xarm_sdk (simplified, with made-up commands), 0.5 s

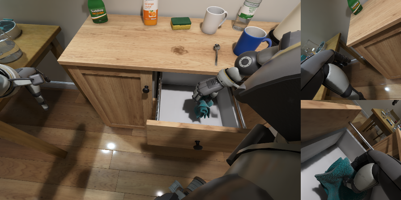R 404 -398 722, -4 -5 -100, 58 81 -6, 10, tips 15 31 103, 17 54 105, 4 53 104, -11 50 102, -24 51 92. L 677 40 870, 4 -1 -100, -95 31 -4, 81, tips 13 10 103, 18 -89 104, 3 -89 105, -11 -90 102, -24 -88 86. Camera 306 -45 1185, 43 -35 -83, -63 -77 0
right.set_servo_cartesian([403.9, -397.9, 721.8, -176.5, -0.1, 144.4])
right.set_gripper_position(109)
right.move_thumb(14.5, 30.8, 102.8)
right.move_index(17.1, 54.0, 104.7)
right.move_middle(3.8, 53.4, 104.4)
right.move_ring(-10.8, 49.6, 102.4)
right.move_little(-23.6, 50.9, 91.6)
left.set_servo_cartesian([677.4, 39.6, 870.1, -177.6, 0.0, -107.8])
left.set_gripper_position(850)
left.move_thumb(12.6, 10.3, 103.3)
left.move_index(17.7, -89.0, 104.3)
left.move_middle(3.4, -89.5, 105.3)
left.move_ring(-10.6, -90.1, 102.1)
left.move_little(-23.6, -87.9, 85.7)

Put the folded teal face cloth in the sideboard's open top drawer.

right.set_servo_cartesian([425.8, -367.7, 632.4, -176.4, 0.1, 144.4])
right.set_gripper_position(0)
right.move_thumb(13.5, 39.3, 99.8)
right.move_index(17.0, 47.2, 102.6)
right.move_middle(3.2, 51.3, 103.5)
right.move_ring(-10.7, 49.8, 102.1)
right.move_little(-23.6, 51.4, 91.7)
left.set_servo_cartesian([677.5, 39.9, 870.0, -177.7, 0.0, -107.8])
